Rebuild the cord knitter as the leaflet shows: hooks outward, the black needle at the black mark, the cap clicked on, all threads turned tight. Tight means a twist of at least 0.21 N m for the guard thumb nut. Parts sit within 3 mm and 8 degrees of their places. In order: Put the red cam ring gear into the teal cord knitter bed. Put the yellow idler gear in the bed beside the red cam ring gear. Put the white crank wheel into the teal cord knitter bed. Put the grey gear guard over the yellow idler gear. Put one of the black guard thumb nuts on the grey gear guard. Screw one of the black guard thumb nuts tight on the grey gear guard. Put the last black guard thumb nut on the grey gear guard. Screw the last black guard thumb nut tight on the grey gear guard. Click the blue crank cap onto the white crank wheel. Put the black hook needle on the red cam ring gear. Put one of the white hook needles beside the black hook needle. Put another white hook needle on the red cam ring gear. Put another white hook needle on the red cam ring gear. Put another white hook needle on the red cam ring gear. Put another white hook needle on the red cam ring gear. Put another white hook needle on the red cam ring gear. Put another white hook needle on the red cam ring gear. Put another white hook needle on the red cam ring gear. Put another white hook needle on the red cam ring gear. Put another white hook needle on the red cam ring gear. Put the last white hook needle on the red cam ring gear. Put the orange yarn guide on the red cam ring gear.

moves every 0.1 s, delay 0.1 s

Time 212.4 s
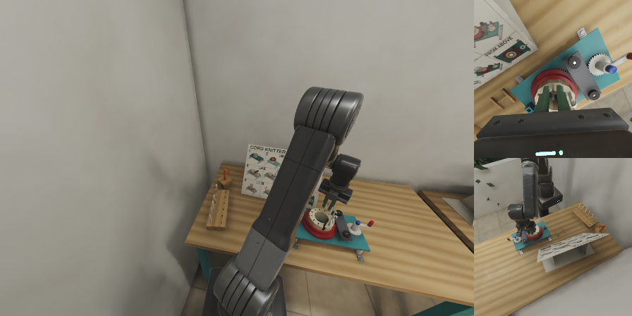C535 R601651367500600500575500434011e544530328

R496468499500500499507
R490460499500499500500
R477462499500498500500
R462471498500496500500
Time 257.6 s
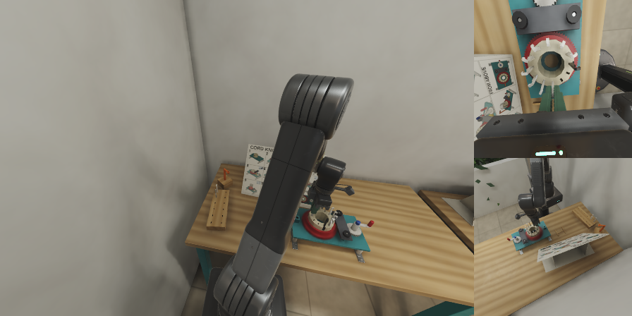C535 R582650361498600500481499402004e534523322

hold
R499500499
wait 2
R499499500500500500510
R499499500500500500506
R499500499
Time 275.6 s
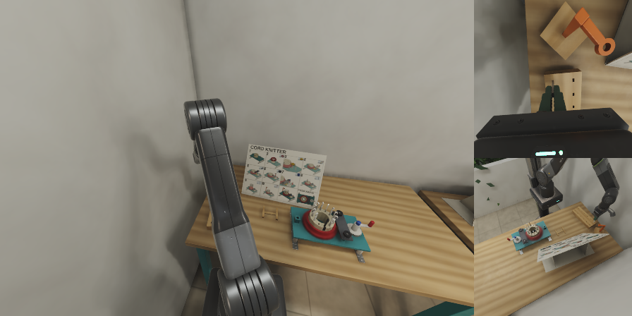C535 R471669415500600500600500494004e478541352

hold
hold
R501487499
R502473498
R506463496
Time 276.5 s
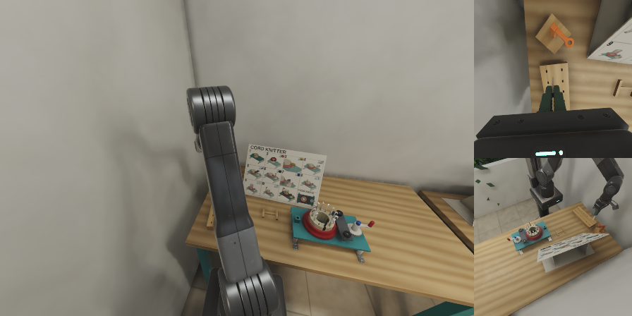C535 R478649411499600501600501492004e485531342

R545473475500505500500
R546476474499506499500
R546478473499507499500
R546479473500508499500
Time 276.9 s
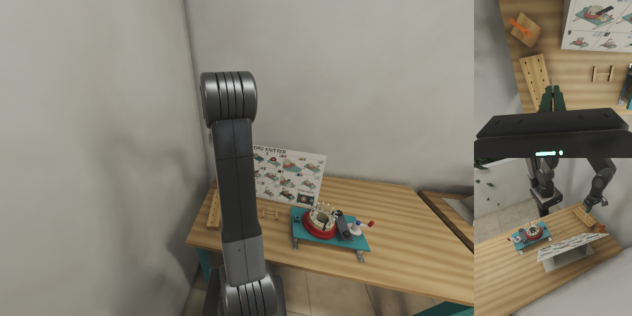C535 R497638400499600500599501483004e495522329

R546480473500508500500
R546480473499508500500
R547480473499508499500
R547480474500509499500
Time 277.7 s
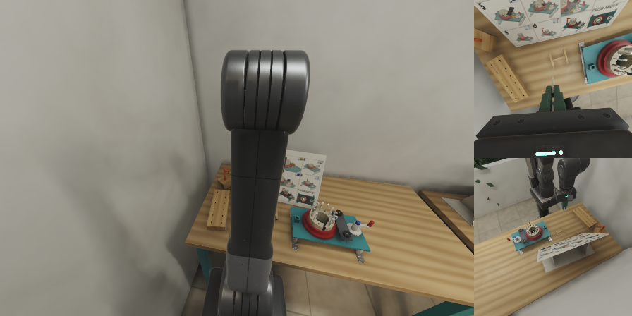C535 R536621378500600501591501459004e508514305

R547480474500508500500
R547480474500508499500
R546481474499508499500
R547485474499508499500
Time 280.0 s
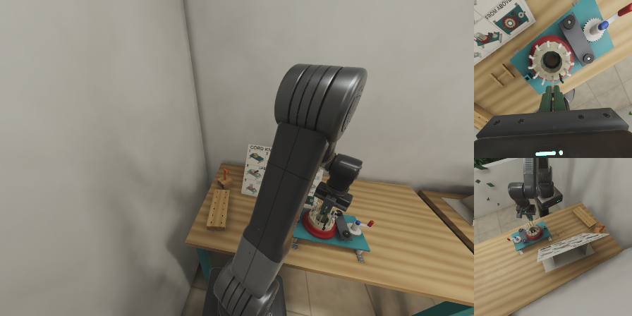C535 R586640350500600500575500434004e530518312

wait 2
R499501499
R499503499
R499506500
R499509500
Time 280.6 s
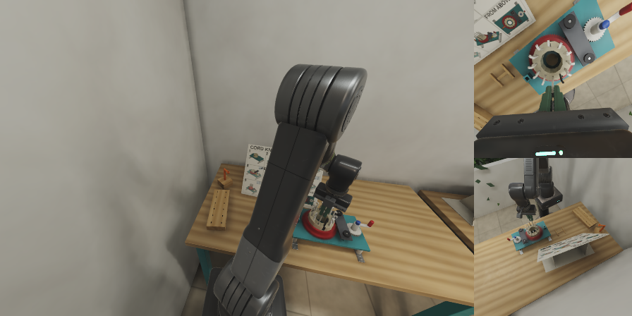C535 R586641350500600500575500434004e530519312

R499512499
R499514499
R499514500
R499513500
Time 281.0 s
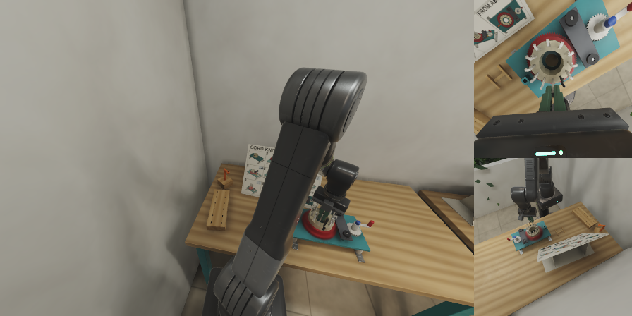C535 R586646350500600500575500434004e532520315

R499512499
R499509499
R499505500
hold
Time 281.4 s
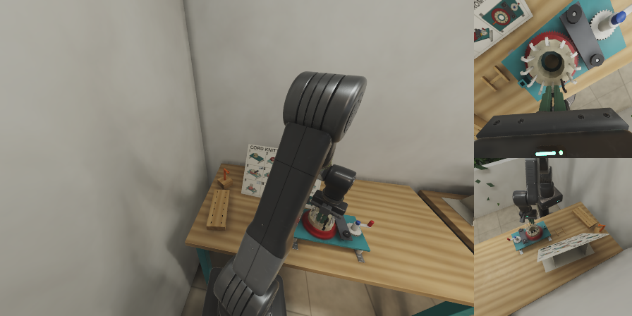C535 R586651350500600500575500434004e535522317

hold
hold
R499499499500501500510
R499500499500501500506
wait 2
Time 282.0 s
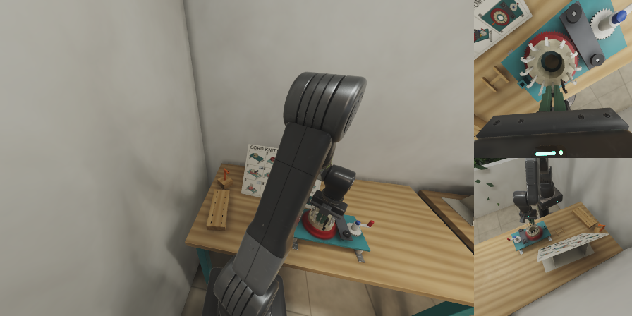C535 R586651350500600500575500433004e535522318

hold
hold
hold
hold
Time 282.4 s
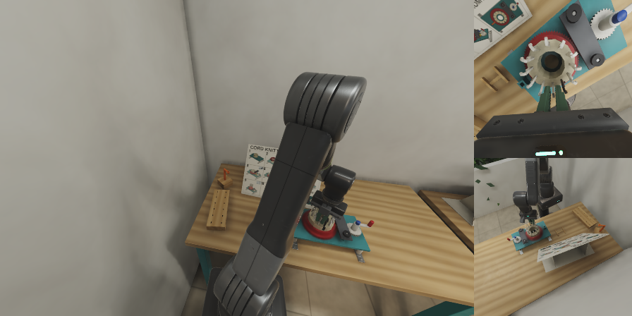C535 R586651350500600500575500433009e535522318

R499492500
R499480500
R496468502500501499515
R492459506500503499500
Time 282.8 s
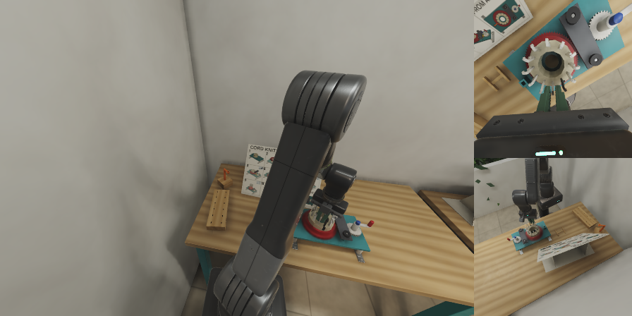C535 R586648350499600500575500433009e533521316

R482460514500506500500
R470469524500510501500
R461481533500514500500
R456491536500517500500
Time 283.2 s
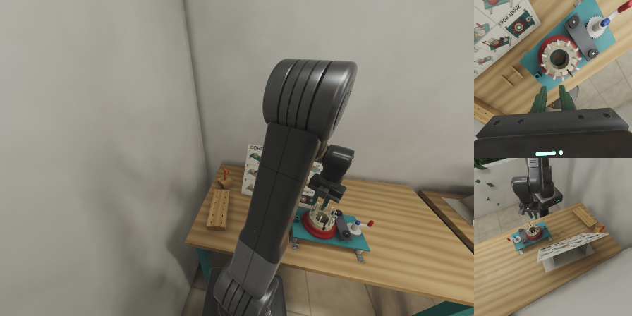C535 R579632357500600500568500427024e523516309

R455499537500519500500
R456504537500520501500
R456507537501521501500
R456507537501523501500
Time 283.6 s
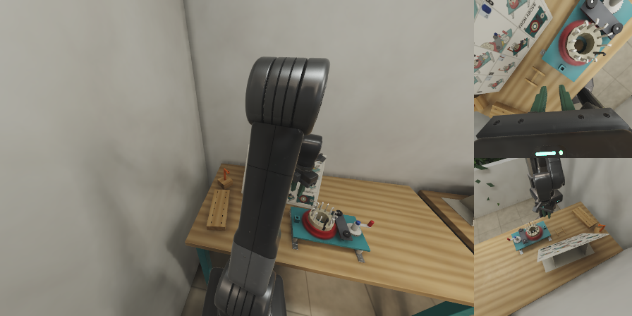C535 R561631372501600499547499412024e517516312

R456507537501524500500
R456508537500524500500
R456508537501525501500
R456509537501525501500
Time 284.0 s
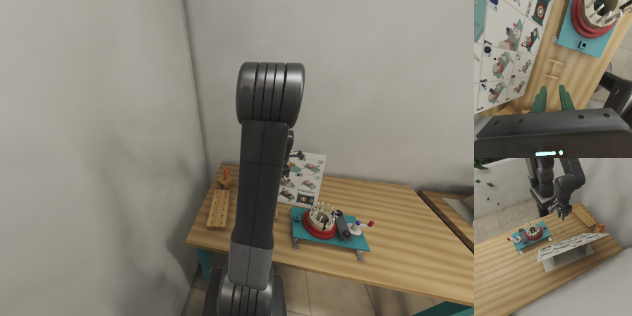C535 R542633388501600499514499401024e512519321

R456508536501525501500
R456508537500525500500
R456508537500524500500
R456508537501523501500
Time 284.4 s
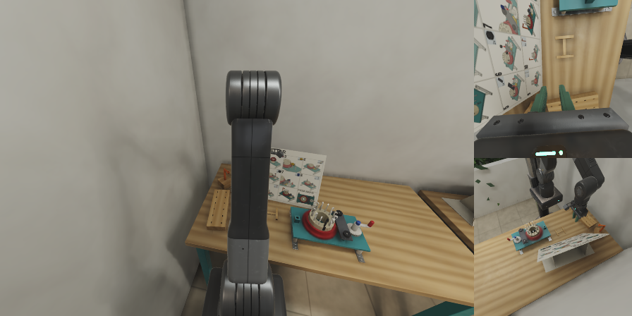C535 R523637403501600499477500403024e506523331

R457508536501523501500
R457508536501522500500
R457508536501520500500
R457509536501518501500
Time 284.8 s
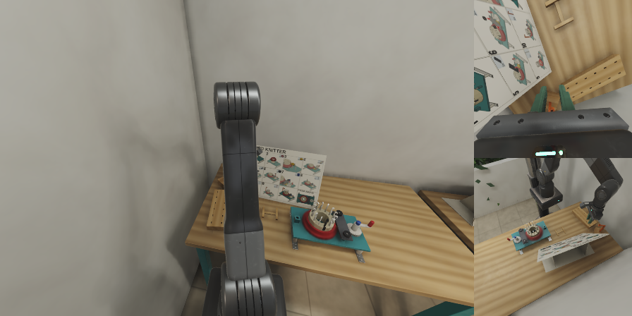C535 R505640419501600499446500416024e498530343

R459511535500516501500
R460513533500514500500
R467513527501511500500
R478513518501507501500
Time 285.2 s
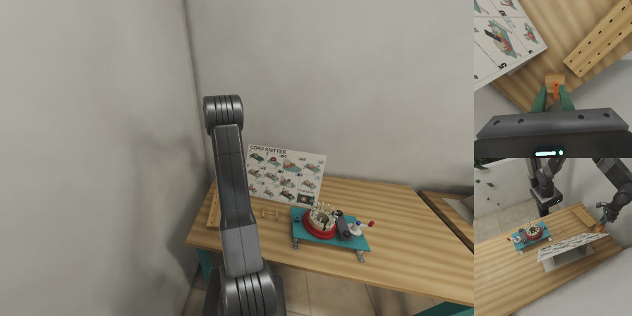C535 R487645434500600499428500431024e489540354

R489510509501504501500
R497505503
hold
hold
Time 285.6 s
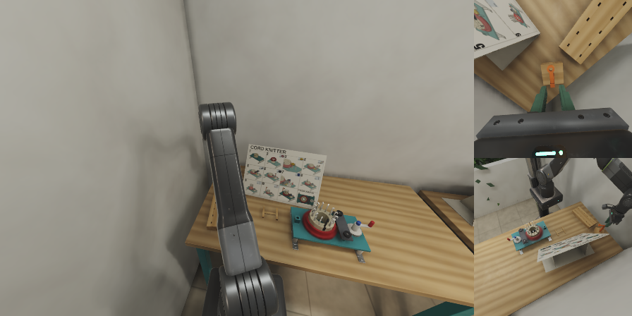C535 R480650440500600500423500437024e485545359

hold
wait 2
R502499498
hold
hold
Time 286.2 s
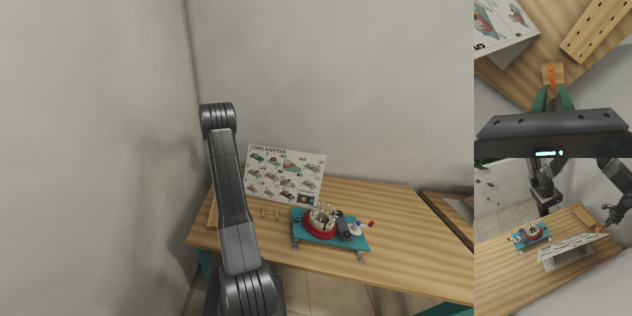C535 R481650440500600500423500436024e486545359

hold
R501508498
R501517498500499499500
R501519499
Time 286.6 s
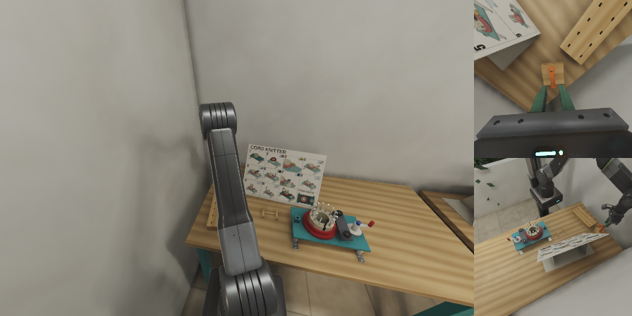C535 R481651439500600500423500436024e486545359

R501514499500500500500
R501510499
R501508499
R500505499
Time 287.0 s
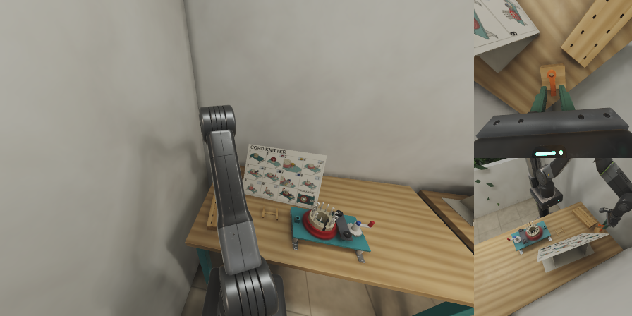C535 R481658439500600500423500436024e485548362

R500503499
hold
R501500499
R501499499500500500476
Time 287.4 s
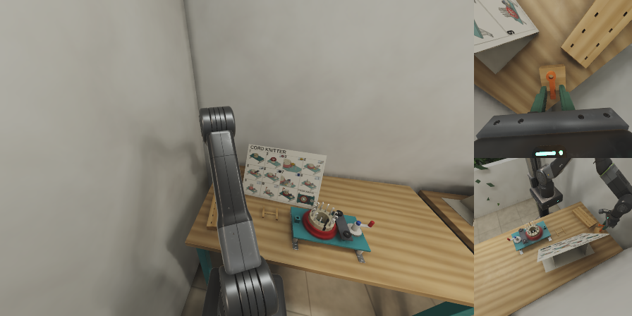C535 R481660439500600500423500436024e485549362

hold
hold
hold
hold
hold
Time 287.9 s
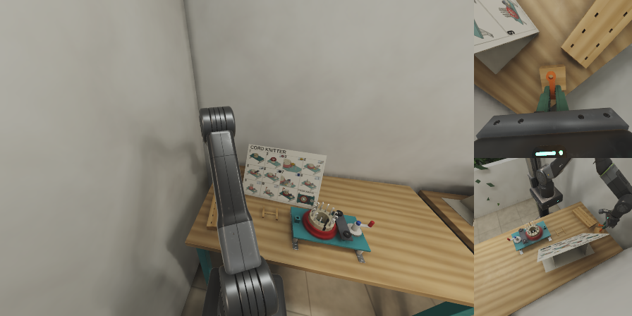C535 R481660439501600500423500436010e485549362

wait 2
R501487499
R501475499
R502465498
R504462496500499500500
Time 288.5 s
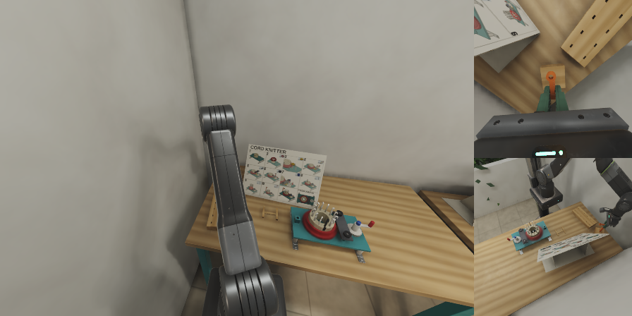C535 R481655439500600500423500436009e485547360

R512459489500497500500
R522459480500496500500
R531466473500495500500
R536474468499494500500
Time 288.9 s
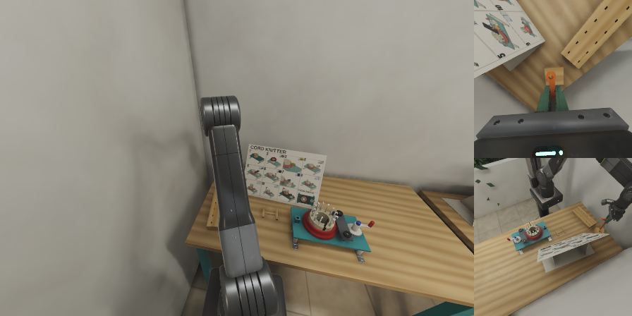C535 R486638435500600500425501433009e489538352

R539482466499493500500
R540487465499492500500
R540491464499491499500
R540492464500490499500
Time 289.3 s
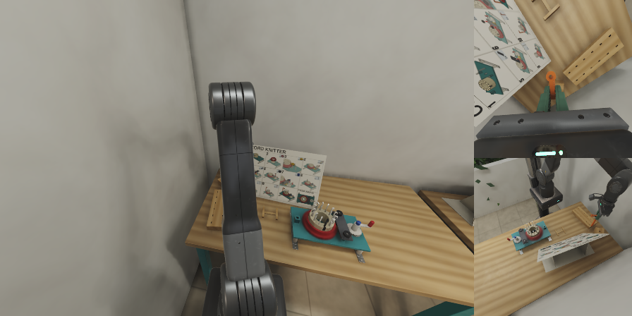C535 R502630422500600500433500426009e497528340

R541493464500490499500
R541494464499490500500
R541495464499490500500
R541494464500489499500
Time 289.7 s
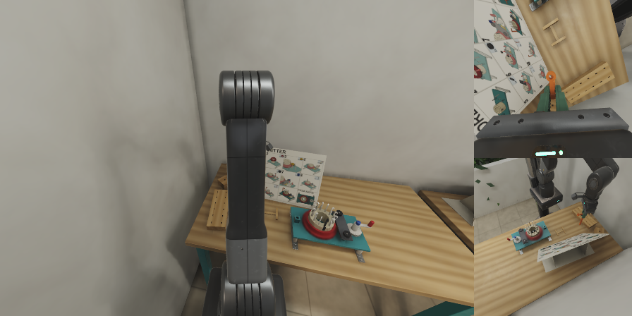C535 R519627407501600500444500417009e504522328

R541493464500489499500
R540494464499490499500
R540494465499490499500
R541495465500490499500
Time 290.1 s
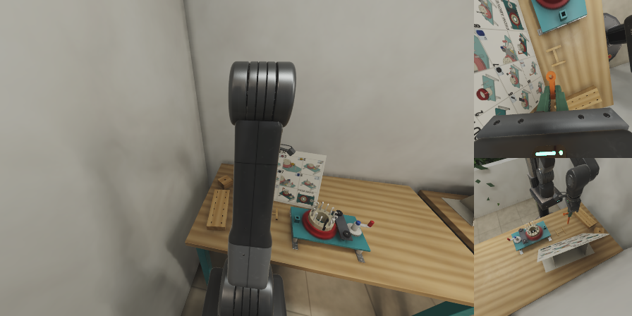C535 R537625392501600500458500409009e510517318

R541496464500491499500
R541499464500492499500
R540505465499492499500
R538511466499493499500
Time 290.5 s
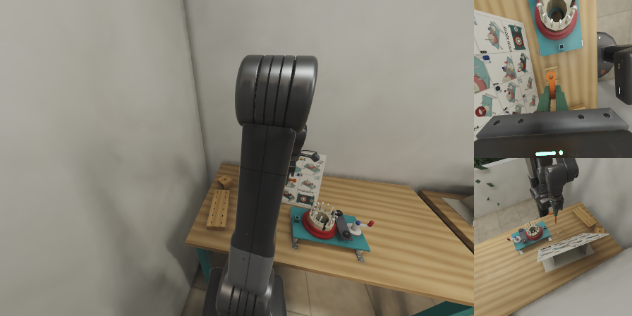C535 R554624377502600500471501404009e514515310

R533521471499494499500
R526528477500496500500
R515528487500498500500
R506522494500499499500
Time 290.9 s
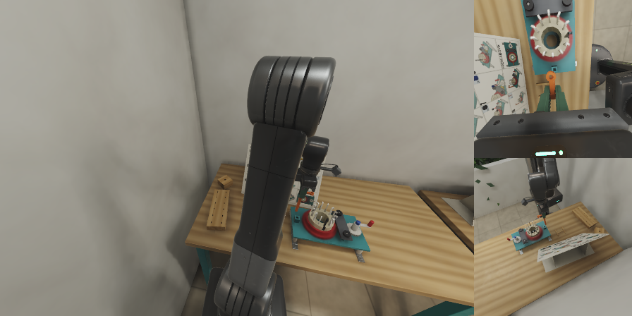C535 R568632365502600500480500402009e519516310

R501512498
hold
R499500500500500500500
hold
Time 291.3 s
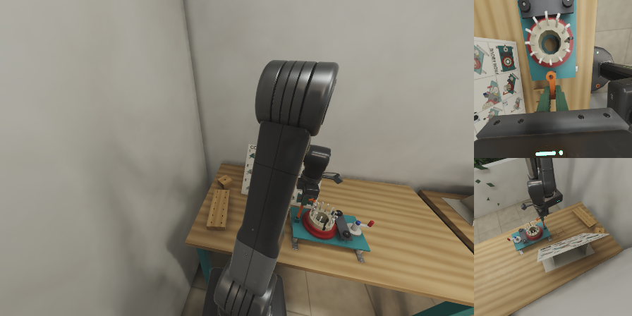C535 R570638363502600500480500402009e522517313

hold
hold
R498499500
hold
hold
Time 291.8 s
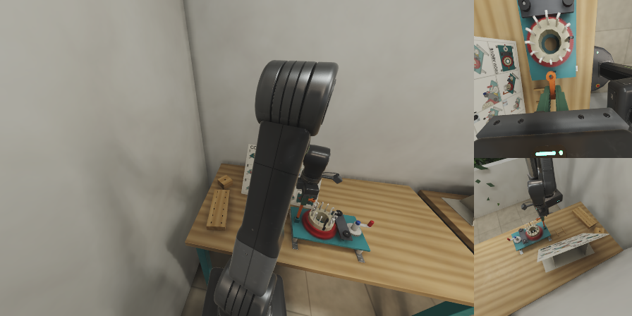C535 R570638364502600500481500402009e522517313

hold
R500501499
R500503499
R500505499
R499506499
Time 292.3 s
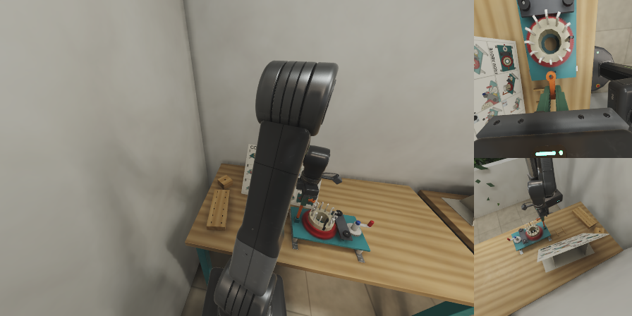C535 R570639364502600500481500402009e522517314

R499508499
R499510500
R499512500
R500511499
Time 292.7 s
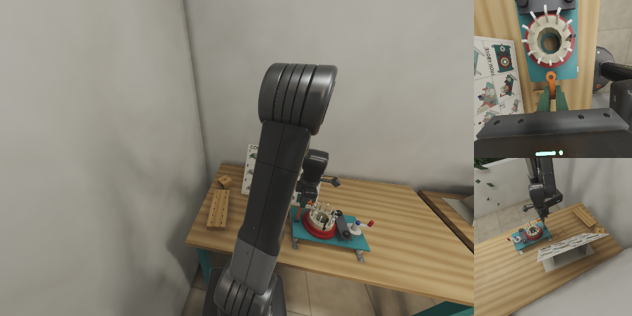C535 R570643364502600500481500402009e523518316

R500508499
R499504499
R499502500
hold
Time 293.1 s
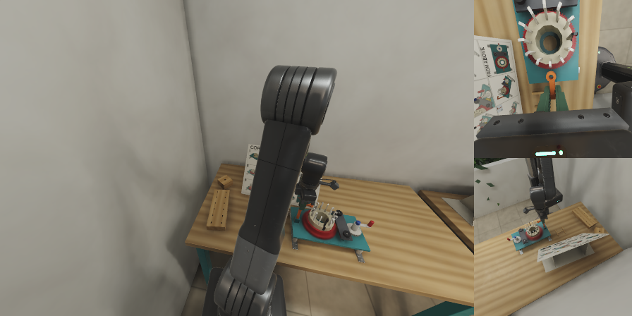C535 R570646363502600500481500402009e525519319

hold
R500500499500500500511
hold
hold
R499500500
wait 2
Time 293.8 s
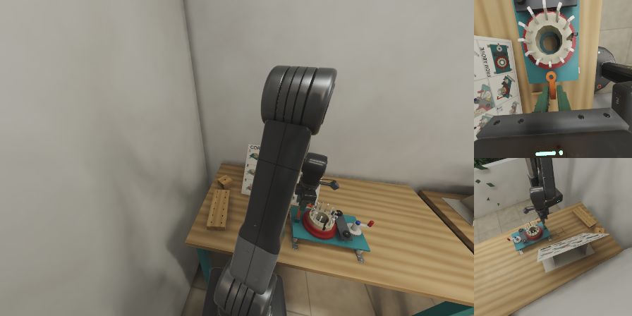C535 R570646363502600499481500402021e525519319

R499493499
R499482499
R503471499
R509464498
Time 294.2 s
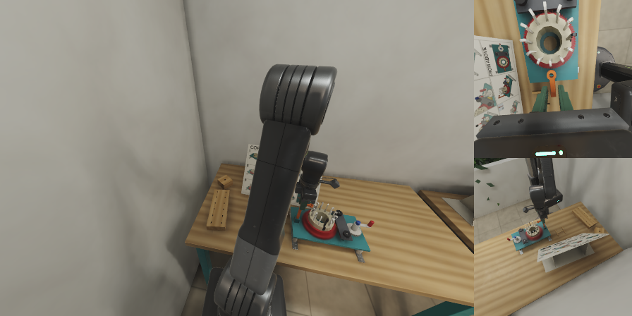C535 R570643363502600499481500402020e523519316

R518461495500500501540
R527460493500500501540
R533463493500500501540
R535468493500500501540
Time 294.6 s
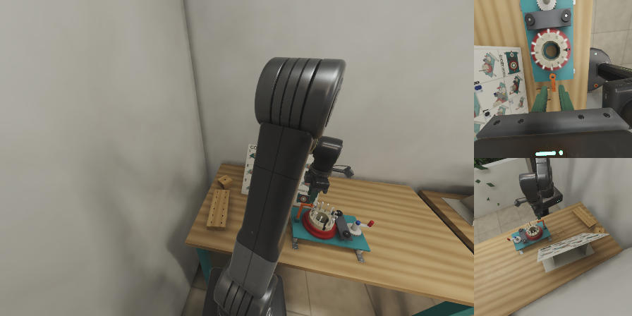C535 R577627362501600500480500402033e522516309

R530478494500500501526
R521492495
R512501497
hold
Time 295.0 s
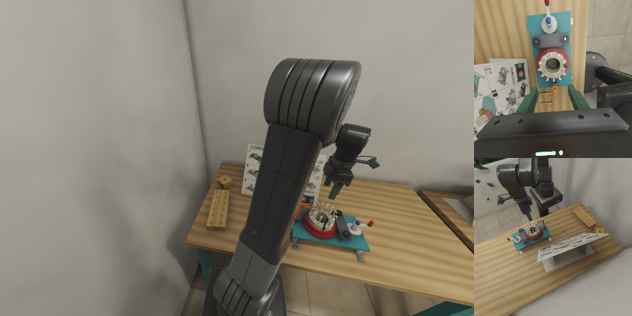C535 R590618360500600500480500402069e525517308

hold
hold
hold
hold
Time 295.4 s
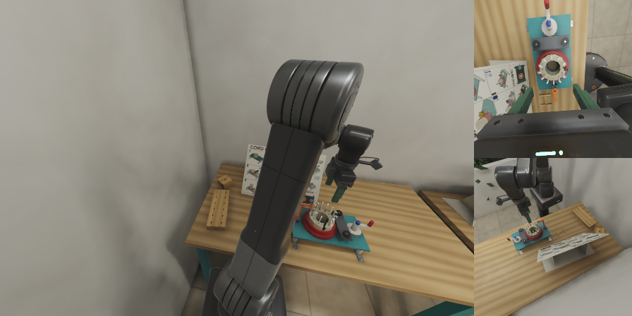C535 R591618359500600500481500402081e526517309

hold
hold
hold
hold
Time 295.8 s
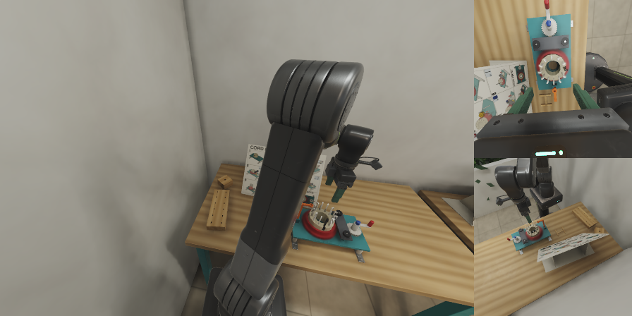C535 R591618359500600500481500402081e526517309

hold
hold
hold
hold
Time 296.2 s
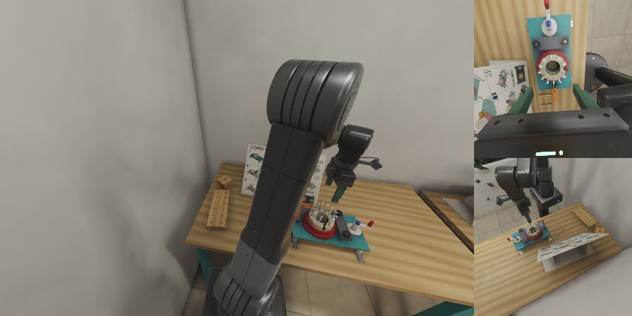C535 R591618359500600500481500402081e526517309

done
